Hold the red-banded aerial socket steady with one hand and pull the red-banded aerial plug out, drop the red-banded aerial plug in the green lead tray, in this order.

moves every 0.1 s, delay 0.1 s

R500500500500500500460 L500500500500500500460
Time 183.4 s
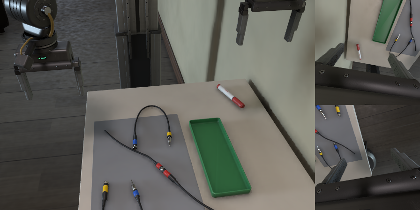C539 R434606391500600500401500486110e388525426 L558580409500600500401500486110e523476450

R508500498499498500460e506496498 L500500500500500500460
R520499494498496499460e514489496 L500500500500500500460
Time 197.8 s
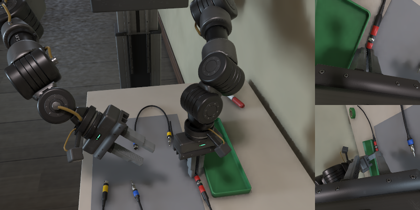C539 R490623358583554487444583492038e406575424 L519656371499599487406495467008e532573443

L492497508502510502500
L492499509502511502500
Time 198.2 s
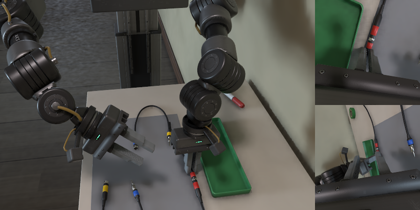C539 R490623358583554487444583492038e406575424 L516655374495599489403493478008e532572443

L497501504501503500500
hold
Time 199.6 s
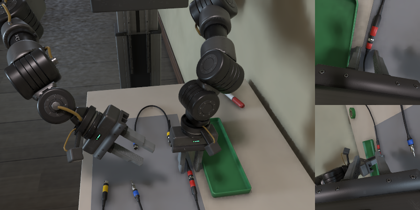C539 R490623358583554487444583492038e406575424 L515656374496599490402494483030e532573443

L502502489499503495500
L501502491499502495500
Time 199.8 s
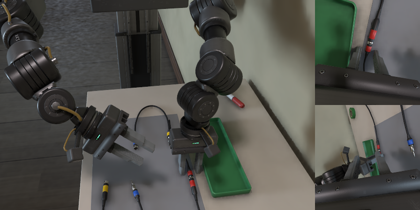C539 R490623358583554487444583492038e406575424 L516656372498599489401497485030e532574443

L501501494
L501501497499500498500
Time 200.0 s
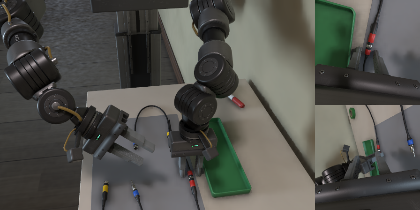C539 R490623358583554487444583492038e406575424 L516657371501599489401499486030e531575443

hold
L500500500
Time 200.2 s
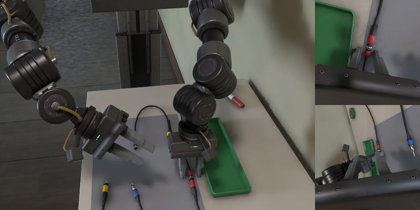C539 R490623358583554487444583492038e406575424 L516657371502599488401500486030e531575443

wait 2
L500500500500500500470
hold
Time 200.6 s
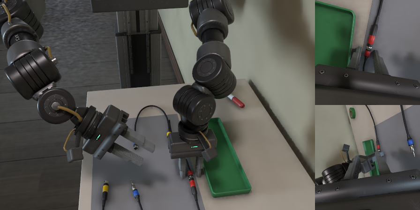C539 R490623358583554487444583492038e406575424 L516657370502599488401500486030e531575443

hold
hold
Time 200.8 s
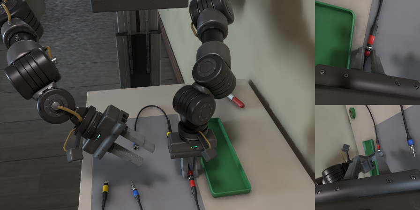C539 R490623358583554487444583492038e406575424 L516657370502599488401500486012e531575443

hold
hold
L500494500499500502500
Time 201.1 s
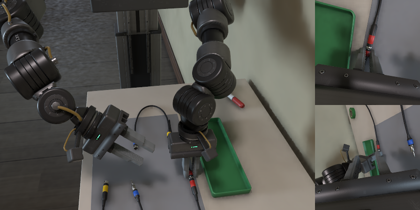C539 R490623358583554487444583492038e406575424 L516657370502599488401500486012e531575443

L499483499498501505500
L500471499498502510500
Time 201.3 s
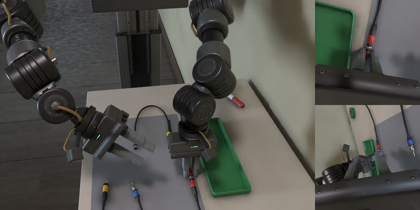C539 R490623358583554487444583492038e406575424 L516656370500599487401499486012e532573443

L500464501498504514500e510472495
R505500501 L502466503498504517500e503468496
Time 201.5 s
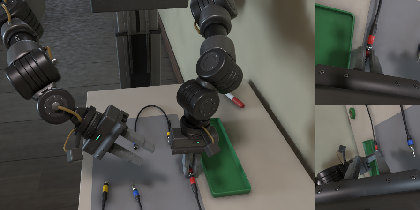C539 R490623358583554487444583492038e406575424 L516650370494599486401492488012e534569442

R512500502 L501469504497504519500e496472497
R523500503 L501473503497504520500e500478498
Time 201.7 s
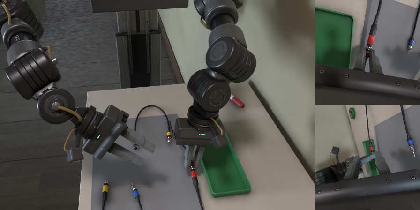C539 R491623358583554487444583492038e408575424 L516644370482597484402481491012e533563441

R532500504 L501475503497505520500e508485500
R539500505 L502476502496504520500e514489497
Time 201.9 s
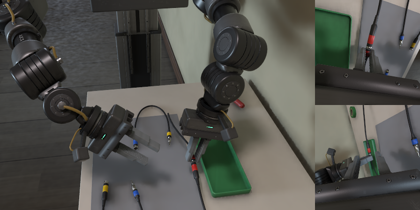C539 R495623358583554487445583492038e412575424 L516639371469594483405468494012e534560441

R540499505499501500500 L503477502496504519500e520495498
R534499505 L502480502497504516500e525498500
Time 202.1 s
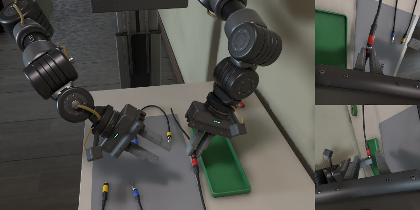C539 R503623359583554487444583492038e418574424 L517634371457588481410456498012e537558441

R524501504500501500500 L501485502498503513500
R515499501 L500489501498502508500
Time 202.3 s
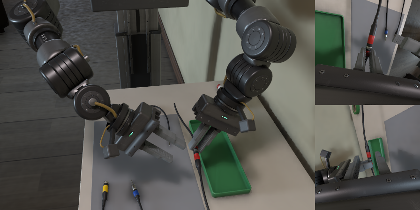C539 R509623361583554486444583492038e421575425 L517631371448583481415447501012e542558441

L500495501499501504500
hold
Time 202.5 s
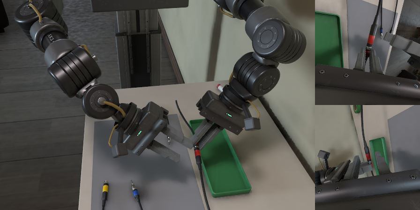C539 R512623361583554486444583493038e424575425 L517629372444580481418443502012e543558441

hold
R500499501
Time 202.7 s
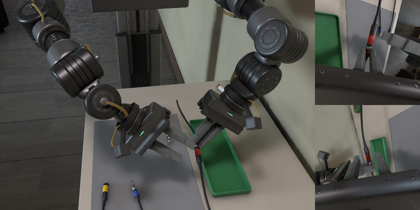C539 R512623360583554486444583493038e424575425 L517629372443580481418443502012e544558441

hold
hold
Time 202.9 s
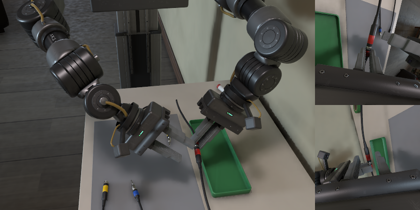C539 R512623361583554486444583493038e423575425 L517629372444580481418443502012e544558441

R509505498
R517511497 L499500500
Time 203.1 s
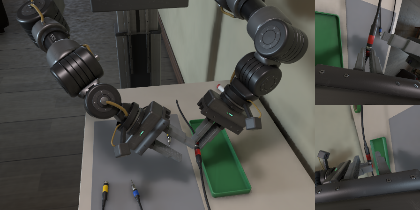C539 R512623361583554486444583493038e425575425 L517629372444580481418443502012e544558441

R524513497499500501500
R522512497499501501500e539498508
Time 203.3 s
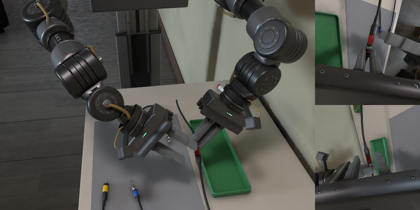C539 R516625360583554487445583493038e433574426 L517629372444580481418443502012e543558441

R514507498e525499506
hold
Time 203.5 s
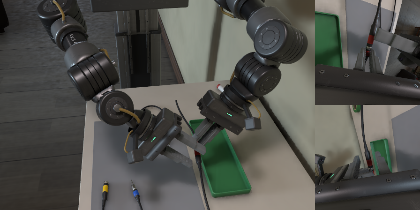C539 R520628359582555486444582492038e439574428 L517629372443580481418443502012e543559441

hold
hold
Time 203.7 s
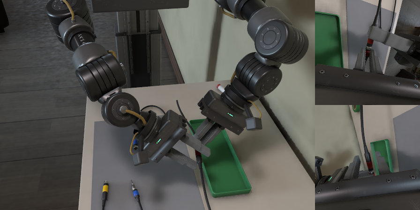C539 R520628359582555485444582493038e440574428 L517629372443580481418443502012e543558441

hold
hold
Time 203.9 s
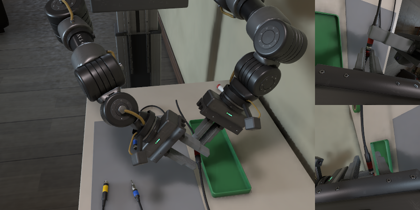C539 R520628359582555485444582493038e439574428 L517629371444580481418443502012e543558441

R501500500500500500462
hold
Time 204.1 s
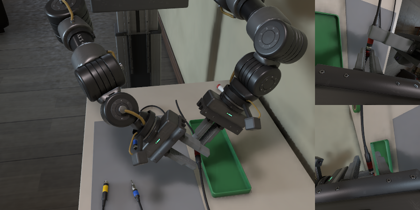C539 R520628359582555485444582493038e440574428 L517629371444580481418443502012e543558441

hold
hold
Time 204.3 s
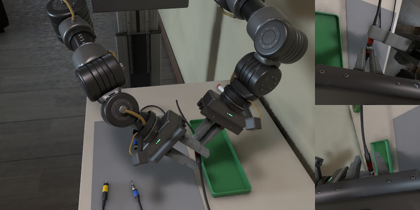C539 R520628359582555485444582493019e440574428 L517629372444580481418443502012e543558441

R500499501
hold
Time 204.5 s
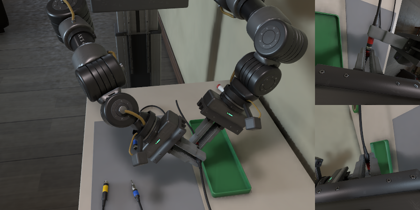C539 R520628359582555485444582493011e440574428 L517629371444580481418443502012e543558441

L500500501
L500501507
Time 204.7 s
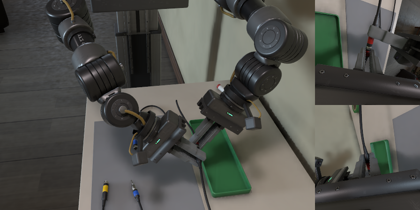C539 R520628359582555485444582493011e440574428 L517629372443580481418443502012e543558441

L499502513
L498502520
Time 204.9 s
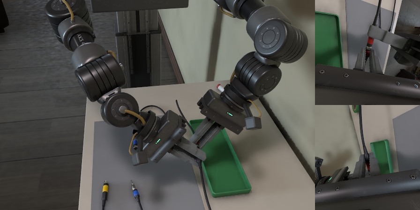C539 R521628360582555486444582493011e440574428 L518629372443580480418443502012e539556441

L497502526e471484503
L497502531e476481502
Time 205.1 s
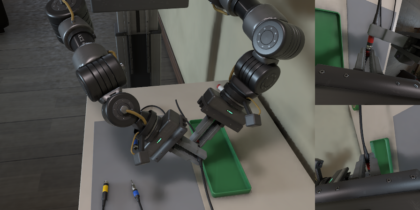C539 R521628361583555487444582492011e440574428 L518629375444580478418443502012e532554441

L499503534e480479503
L507503527502500499500e487483503
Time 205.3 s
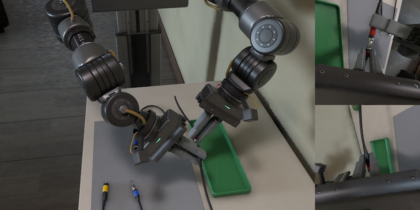C539 R520628359583555486444583492011e440574428 L517630381443580480418443502012e528550442

L514502519502499497500e493485503
R498501501498498503500 L523503507502497492500e499489501
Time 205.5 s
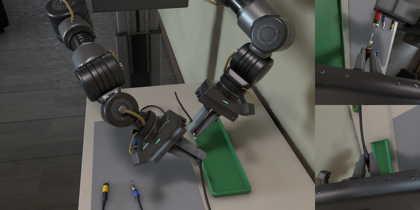C539 R520628359582555485444582493011e440574428 L518630386444581480418443502012e527547442

R496504502497496505500 L528505496503495487500
R494506504495494509500 L531506486504494483500
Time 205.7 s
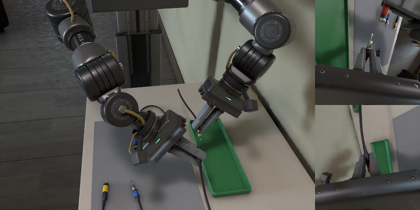C539 R520628360582556486442581491011e440573428 L523631387449584480415448499012e527545442

R492507505493492512500 L530507481504494482500
R490509505492491514500 L528509478504493482500
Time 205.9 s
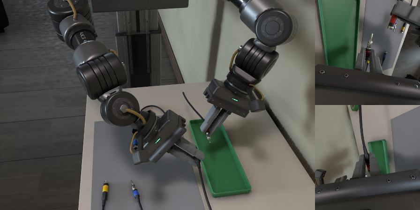C539 R519629360579560487438577486011e441571428 L529632384459589481410458494012e527546442

R489510506492490515500 L526509476503493483500
R489509506492490515500 L524510473503493483500
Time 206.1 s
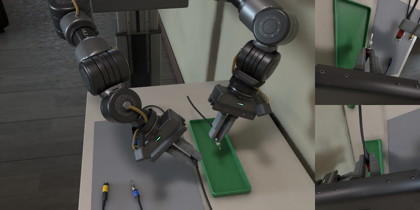C539 R517631361574567488433571478011e443570428 L534634380471594482406469489012e529548442

R490509507491490515500 L523510472503494483500
R490509506491490515500 L519509475503495485500
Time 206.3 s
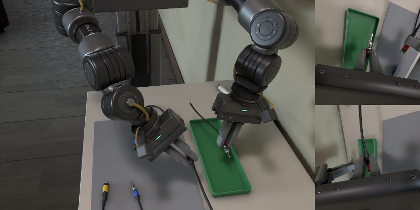C539 R515633362568573489428562469011e443568428 L538636375482597484403479485012e534552441

R489510506492490515500 L514507480502496489500
R489509506492490515500 L508503488500497494500
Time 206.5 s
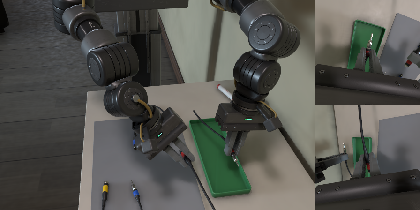C539 R513635363561578489425553461011e444566428 L542638370492599486402489481012e543558441

R489508506492490515500
R488508506491490514500 L501498499
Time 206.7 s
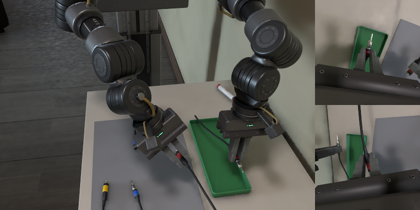C539 R511637364554583488423543453011e445565428 L544638368495599485402492479012e546560441

R487508505492490514500
R488507504492491514500
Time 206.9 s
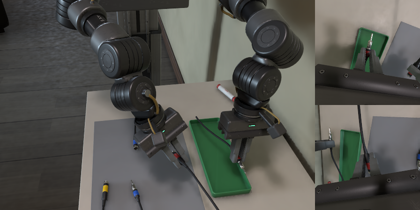C539 R509638365547587487423533446011e445564428 L543638368496599485402493479012e546560441

R491507504493491514500
R493506504494493511500
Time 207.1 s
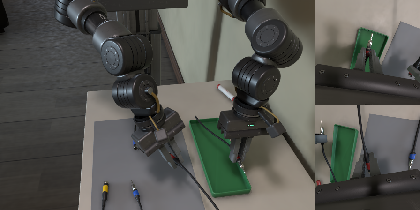C539 R506640366540591485424524440011e446563429 L543638368496599485402493479012e546560441

R494504503495495508500
hold
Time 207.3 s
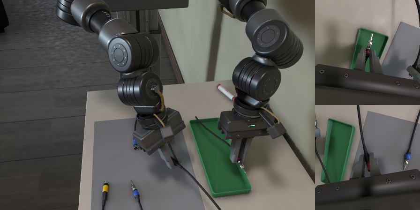C539 R505641367534593483425516436011e447562429 L544638368496599485402492479012e546560441

hold
hold
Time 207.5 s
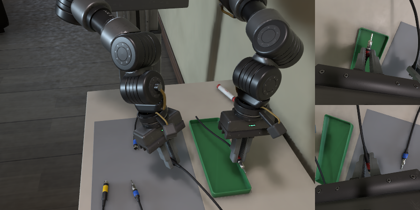C539 R504641367532593482426513435011e446562429 L543638368496599485402493479012e546560441

hold
hold
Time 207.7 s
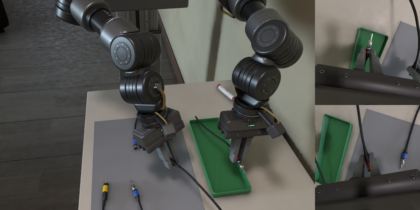C539 R504641367532593482425513435011e446562429 L543638368496599485402493479012e546560441

hold
R500508501 L499509501
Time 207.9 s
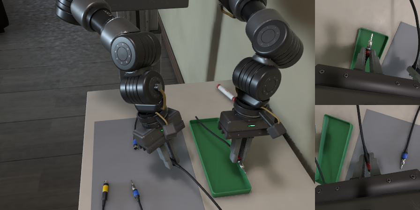C539 R505641367532593482425513435011e446562429 L544638368496599485402493479012e546560441

R500516501 L499519501501500500500
R500523501 L499528502
